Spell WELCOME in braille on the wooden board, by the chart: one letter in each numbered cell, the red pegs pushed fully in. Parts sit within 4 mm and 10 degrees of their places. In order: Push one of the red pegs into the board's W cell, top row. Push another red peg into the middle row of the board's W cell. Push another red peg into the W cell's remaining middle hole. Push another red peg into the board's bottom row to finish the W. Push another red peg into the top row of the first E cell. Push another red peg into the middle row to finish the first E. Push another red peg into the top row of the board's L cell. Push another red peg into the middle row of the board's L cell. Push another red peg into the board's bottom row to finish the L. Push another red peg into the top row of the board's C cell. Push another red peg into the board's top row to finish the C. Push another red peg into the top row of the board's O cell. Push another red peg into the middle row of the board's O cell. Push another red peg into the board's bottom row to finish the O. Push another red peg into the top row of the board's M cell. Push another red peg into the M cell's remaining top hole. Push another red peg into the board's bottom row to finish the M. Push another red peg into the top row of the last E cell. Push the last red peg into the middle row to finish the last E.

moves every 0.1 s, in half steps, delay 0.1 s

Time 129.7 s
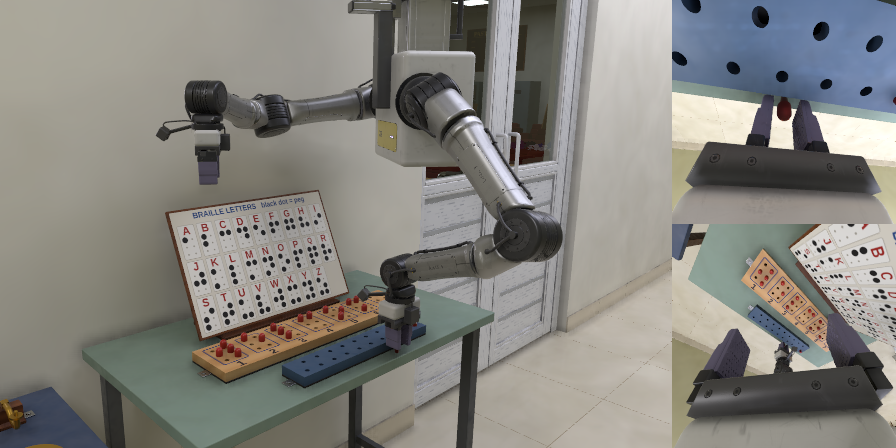C513 R429551573500600500484500599094e454518650 L538649570500600500572500569026e593569519

hold
hold
hold
hold
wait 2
L500484500
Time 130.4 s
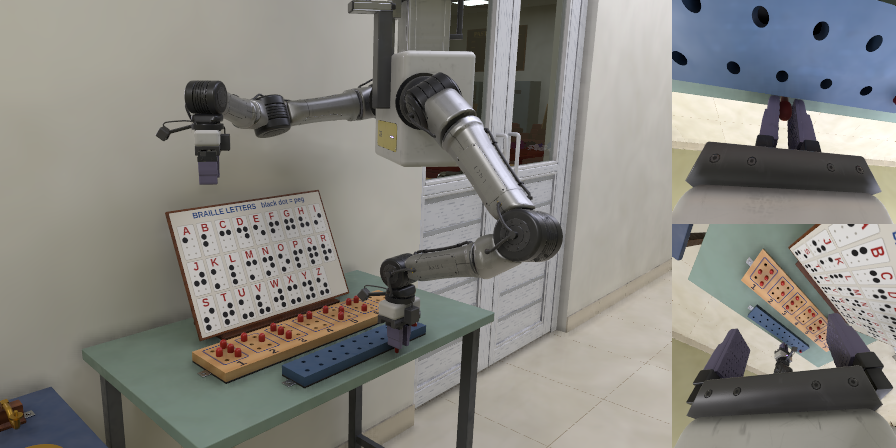C513 R429551573500600500484500599094e454518650 L538649570500600500572500569014e593569519

L500456500
L498438510
L496440528
L492458556
L488482582
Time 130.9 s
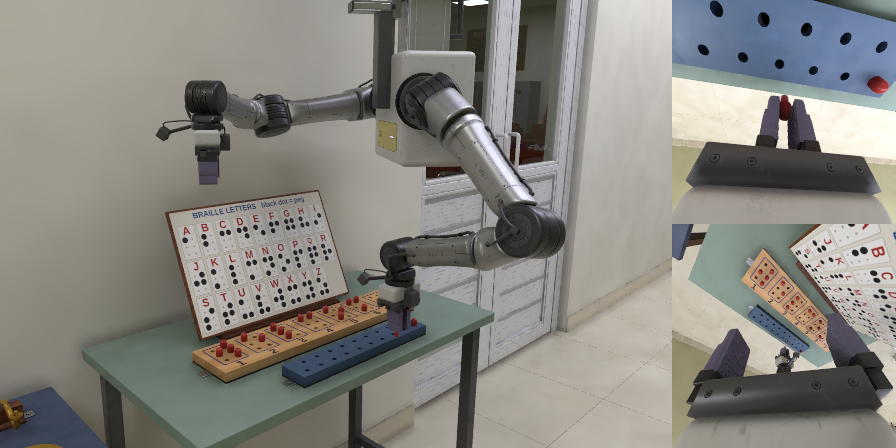C513 R429551573500600500484500599094e454518650 L537636573500600500572500569014e593569519

L486496594
L484500598
L484500596
L486500594
L486500594
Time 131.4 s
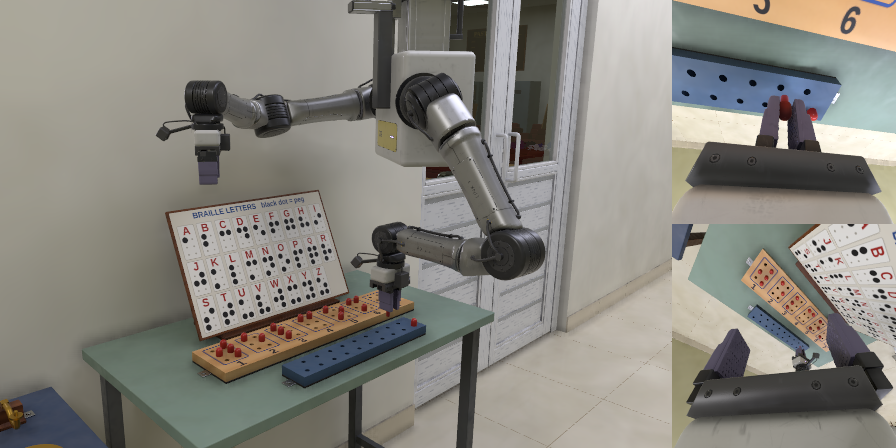C513 R429551573500600500484500599094e454518650 L534635598500600500572500569014e590586542

L484500596
L484500596
L486500594
L486500594
L486498594
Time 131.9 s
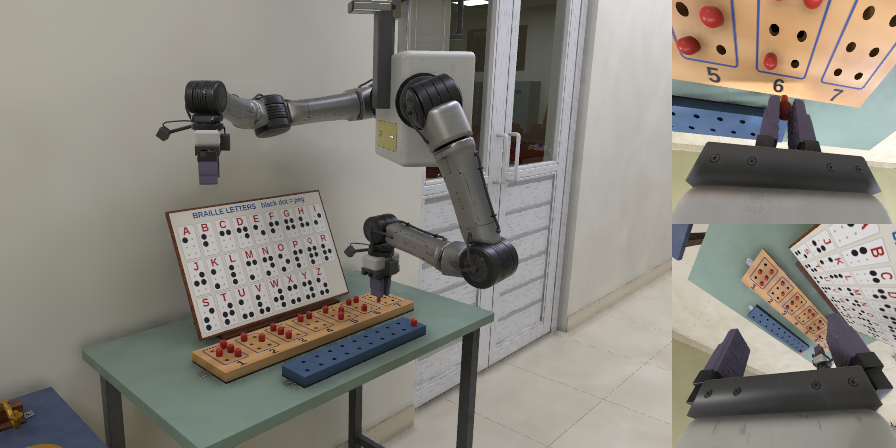C513 R429551573500600500484500599094e454518650 L530635624500600500572500569014e584596566

L486500591
L486506589
L490516569
L494526541
L499526514
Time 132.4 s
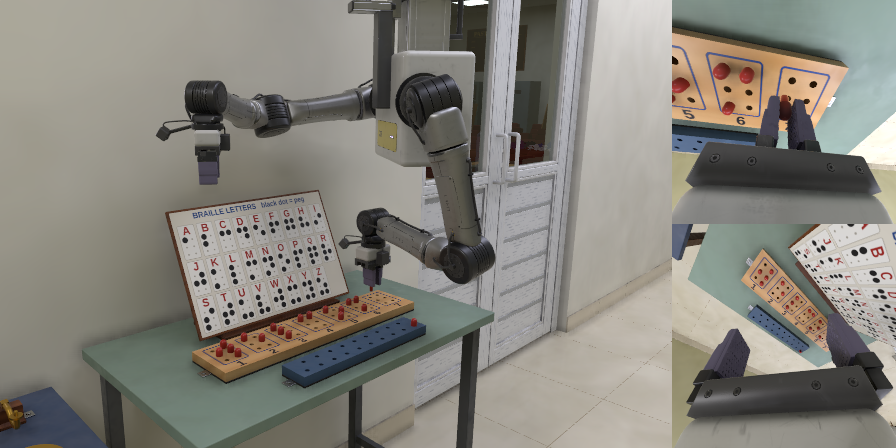C513 R429551573500600500484500599094e454518650 L526637645500600500572500569014e578598582

L500518503
L500510500
L500504500
hold
hold
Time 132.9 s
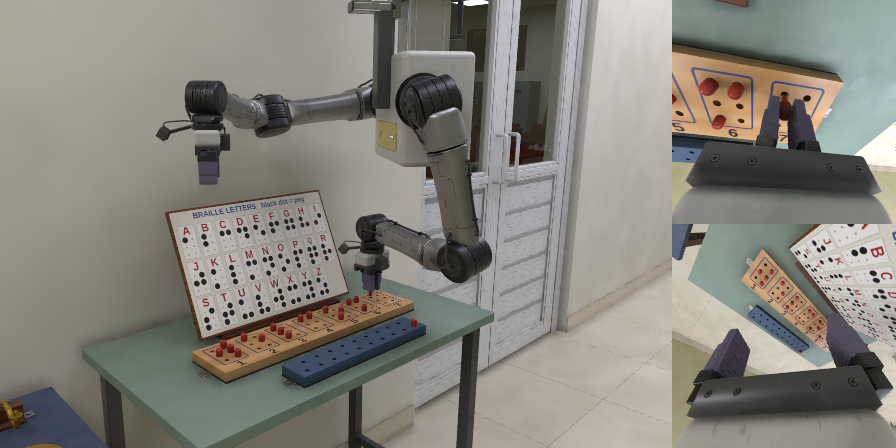C513 R429551573500600500484500599094e454518650 L526641647500600500572500569014e578598583

L500504500
L499508501
L500514500
L500520500
L500528500
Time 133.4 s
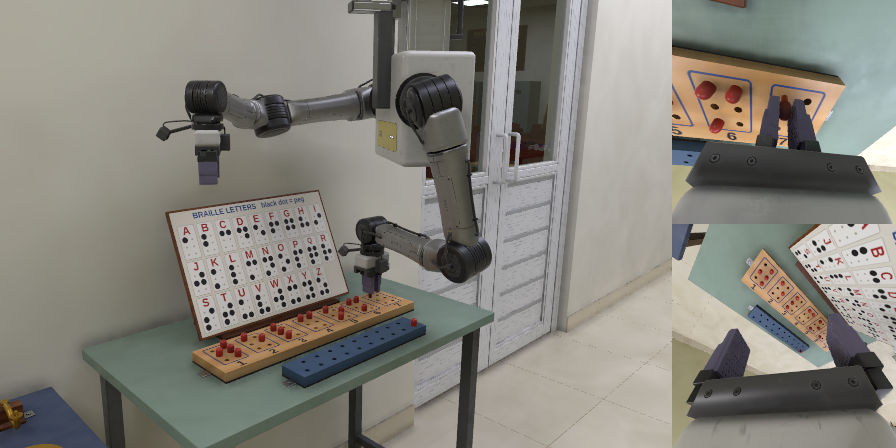C513 R429551573500600500484500599094e454518650 L526643647500600500572500569014e577598583

L500530500
L500522500
L500512500
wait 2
L500504500
L500500500500500500510
L500500500500500500506
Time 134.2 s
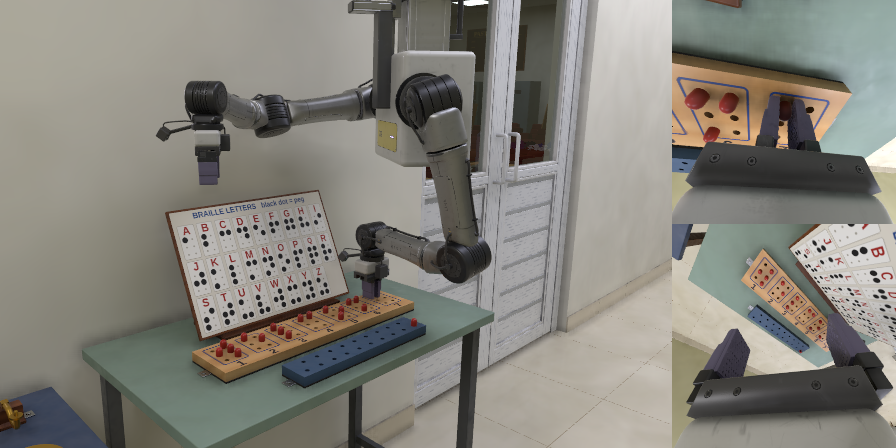C513 R429551573500600500484500599094e454518650 L526647647500600500572500569014e577598583

hold
hold
L500494500500500500506
L500472500
L503452494
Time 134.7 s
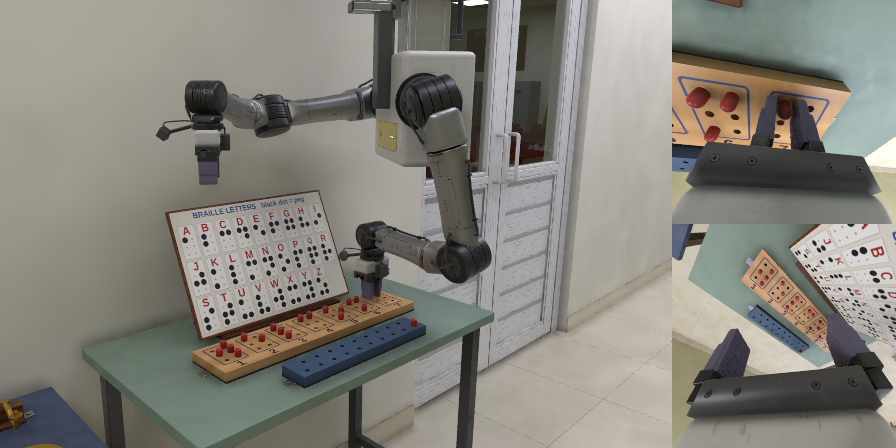C513 R429551573500600500484500599094e454518650 L526646647500600500572500569020e577598583

L514456471
L528472442
L539488421
L542496416
L542500413
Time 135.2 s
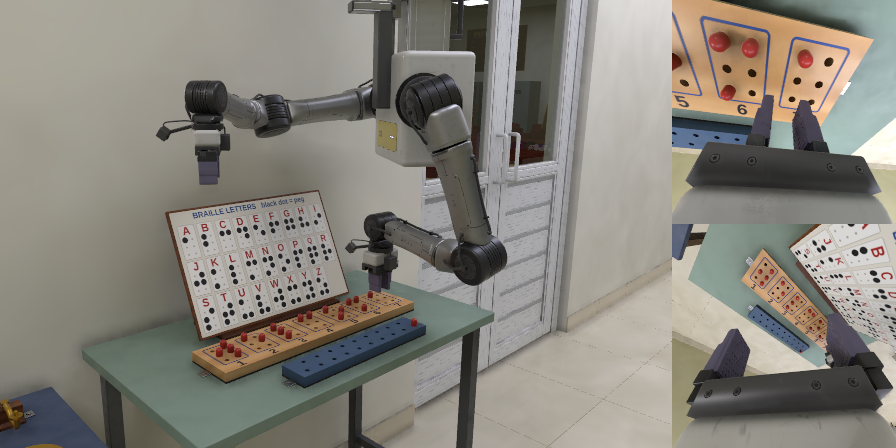C513 R429551573500600500484500599094e454518650 L532637634500600500572500569026e584596574

L542500413
L542502413
L542502413
L542500413e527452405
L541500417
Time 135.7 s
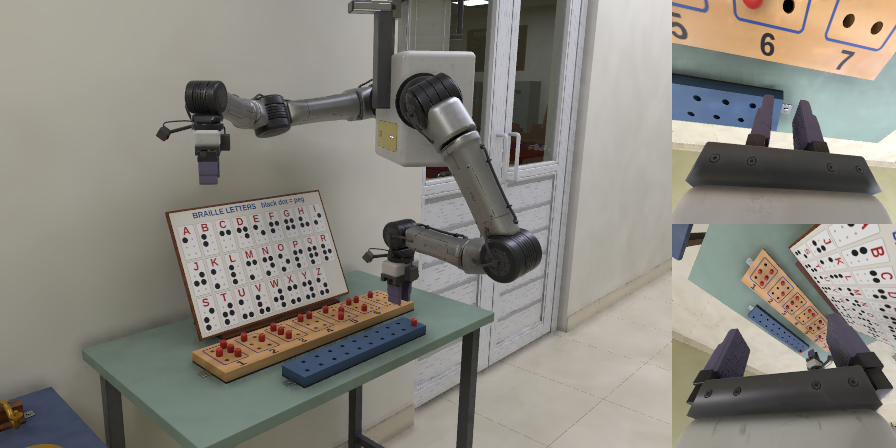C513 R429551573500600500484500599094e454518650 L544637611500600500572500569026e595587550

L533506429
L526512449
L514516471
L506516489
L501510499
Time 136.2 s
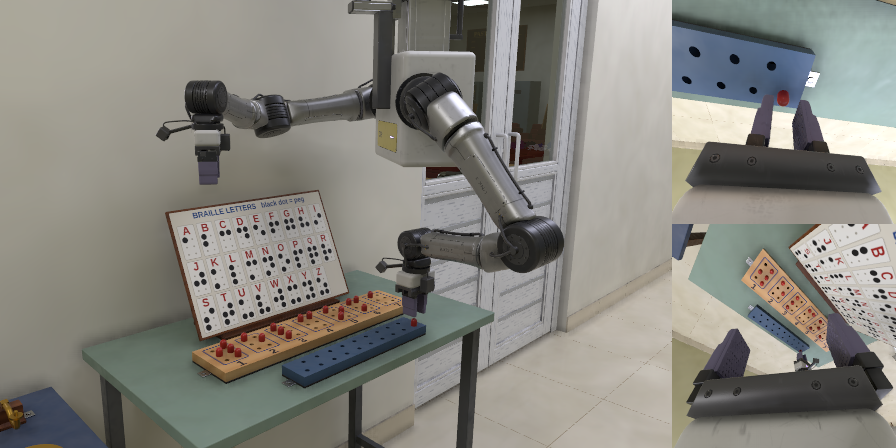C513 R429551573500600500484500599094e454518650 L551640596500600500572500569026e599576533

L500504500
hold
hold
L499516501
L499530501
L501530501
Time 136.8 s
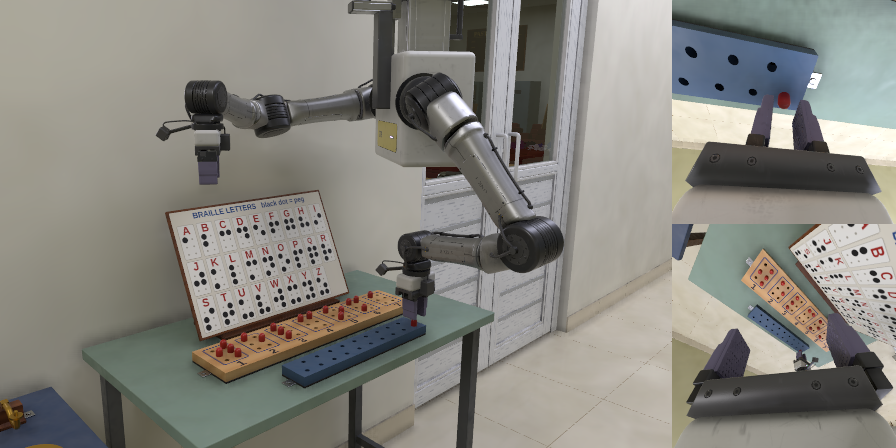C513 R429551573500600500484500599094e454518650 L551642596500600500572500569026e599576533

L500520500
L501510499
hold
hold
L500500500500500500474
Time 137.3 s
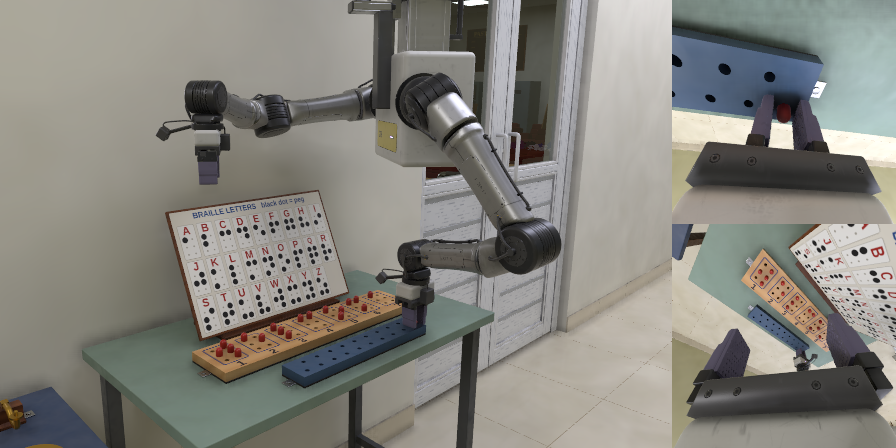C513 R429551573500600500484500599094e454518650 L551647596500600500572500569026e598577534

hold
hold
hold
hold
hold
L500496500
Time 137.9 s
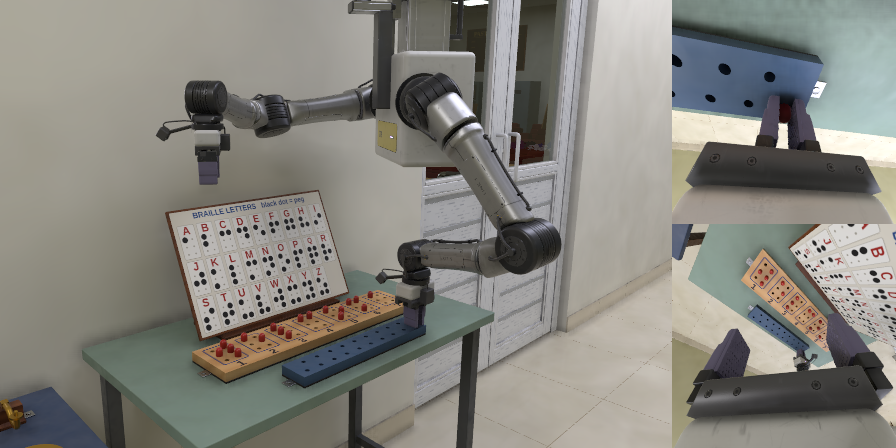C513 R429551573500600500484500599094e454518650 L551647596500600500572500569014e598577534

L500476500
L500454503
L495448515
L490454534
L483472559
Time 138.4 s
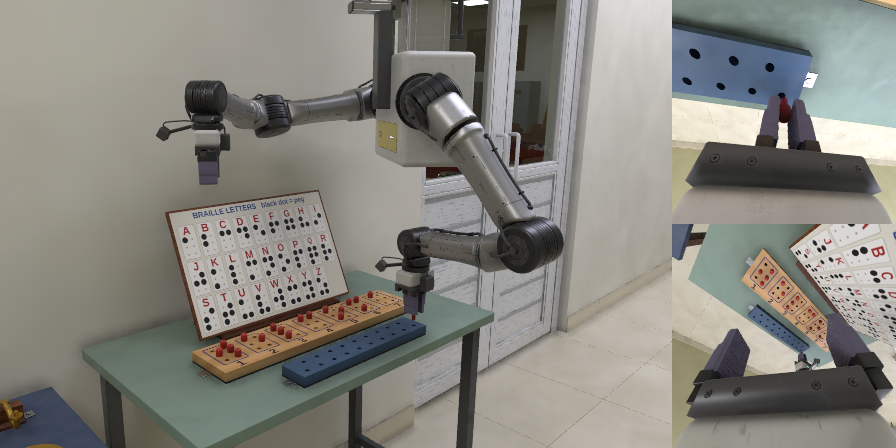C513 R429551573500600500484500599094e454518650 L550636600500600500572500569014e599578536

L476488578
L476498587
L475500585
L476500584
L475500585
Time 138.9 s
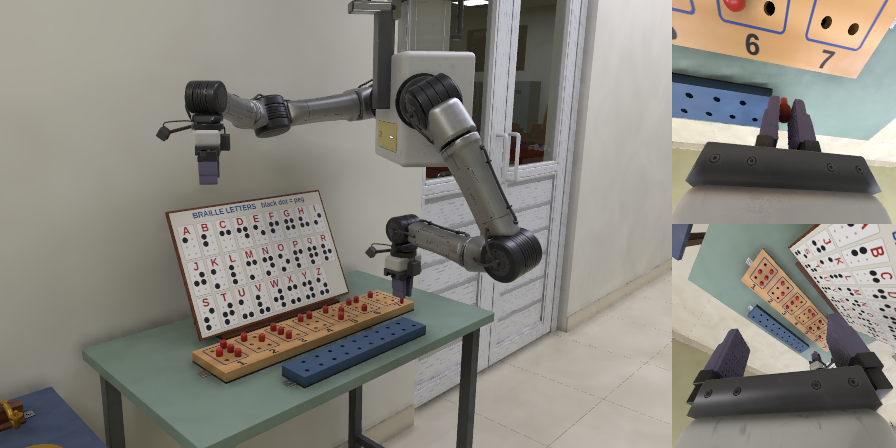C513 R429551573500600500484500599094e454518650 L544635619500600500572500569014e596588553

L475500585
L475500585
L478504582
L478510577
L483520553
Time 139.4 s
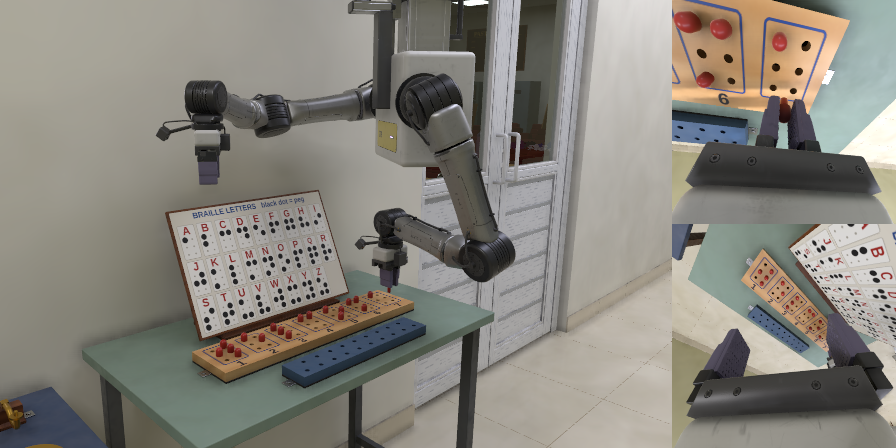C513 R429551573500600500484500599094e454518650 L537636644500600500572500569014e587595580

L492528527
L498524507
L501514501
hold
L501502499
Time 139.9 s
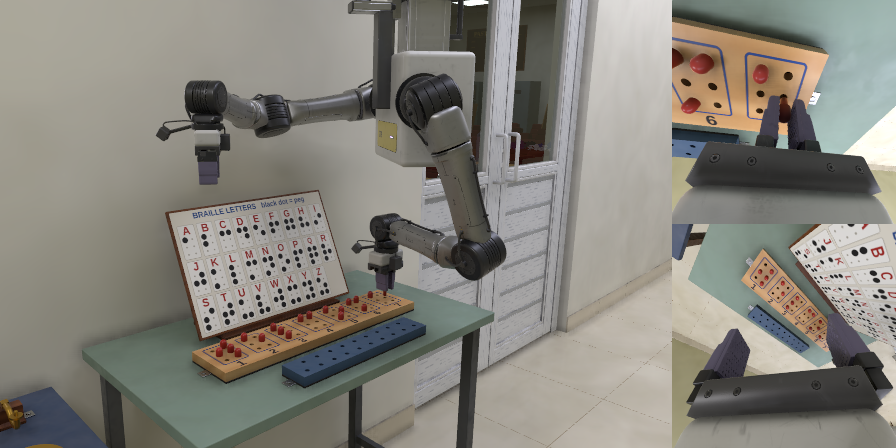C513 R429551573500600500484500599094e454518650 L536641648500600500572500569014e586596583

hold
hold
L500504500
L499508499
L499514499
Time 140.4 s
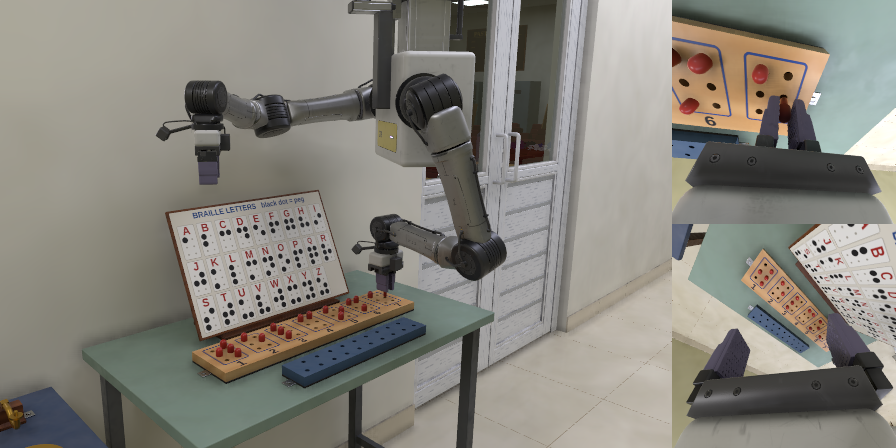C513 R429551573500600500484500599094e454518650 L536642647500600500572500569014e586596582

L499520501
L500528500
L500532500
L500528500
hold
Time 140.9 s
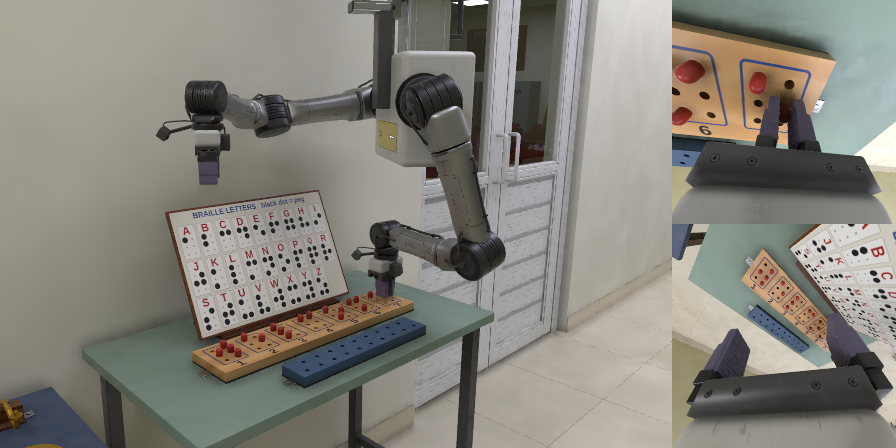C513 R429551573500600500484500599094e454518650 L536646648500600500572500569014e585596582

hold
hold
L500506500
L500500500500500500510
L500500500500500500506
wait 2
L500494500500500500540
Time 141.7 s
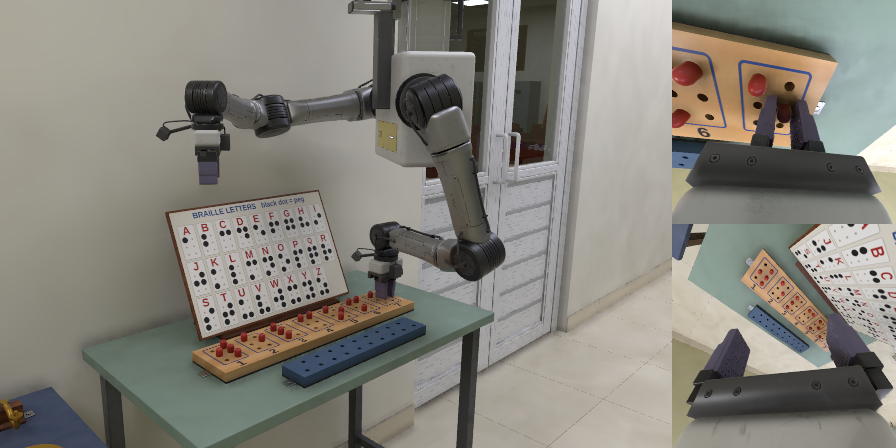C513 R429551573500600500484500599094e454518650 L536647647500600500572500569020e585596582

L500474500500500500540e497500497
L500450497500500500540
L501436489500500500540
L505434479500500500540
L507440466500500500535
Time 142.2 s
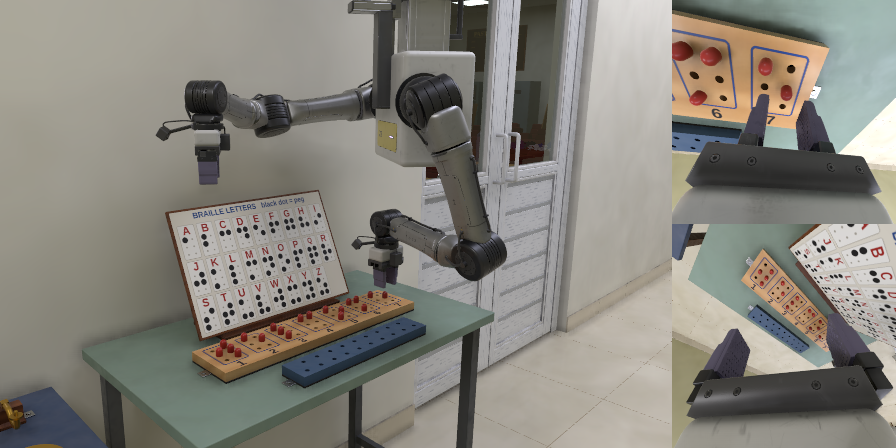C513 R429551573500600500484500599094e454518650 L536636646500600500572500569040e586596582

L508448452
L508454444
L510456442
L510458442
L510460442
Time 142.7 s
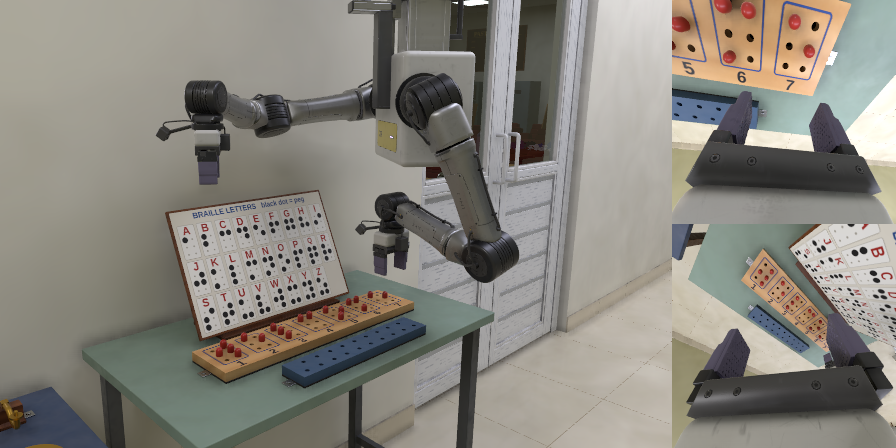C513 R429551573500600500484500599094e454518650 L539621631500600501572500569070e591593571

L509468454
L506478468
L502490485
hold
L500500500
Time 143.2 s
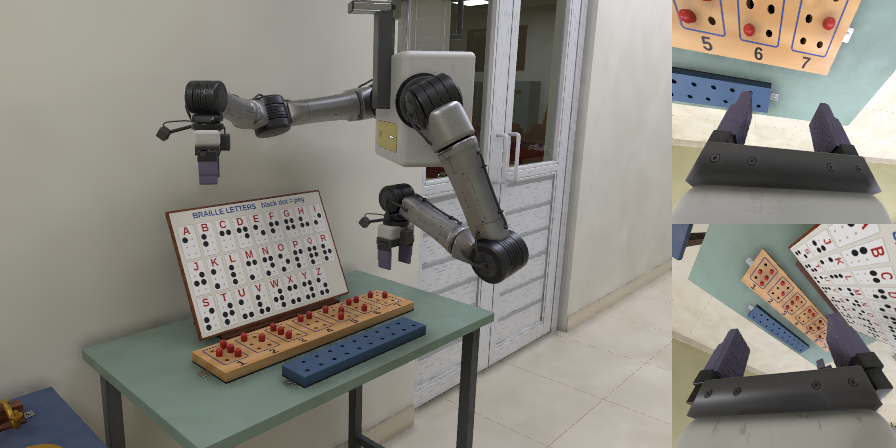C513 R429551573500600500484500599094e454518650 L540616624500600501572500569070e593592565

hold
hold
hold
hold
hold
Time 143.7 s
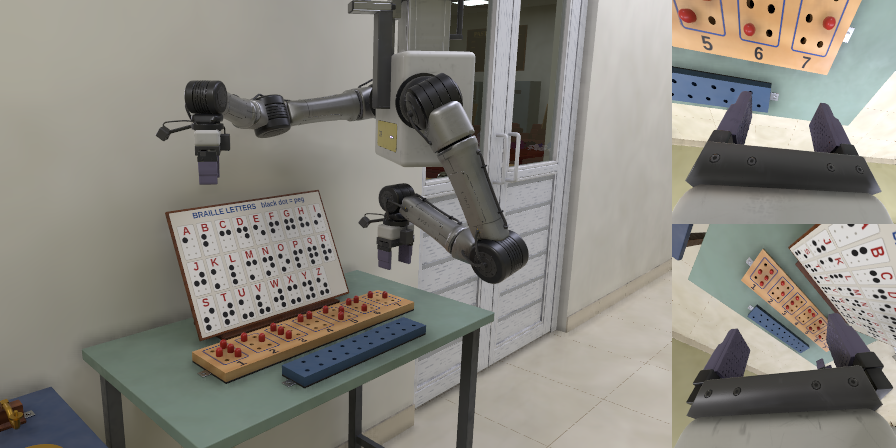C513 R429551573500600500484500599094e454518650 L540616624500600500572500569070e593592565

hold
hold
hold
hold
hold
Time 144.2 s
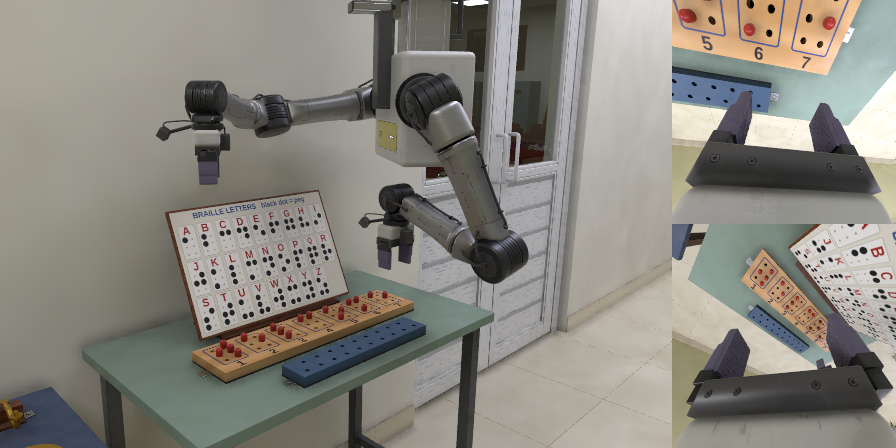C513 R429551573500600500484500599094e454518650 L540616624500600500572500569070e593592565

done
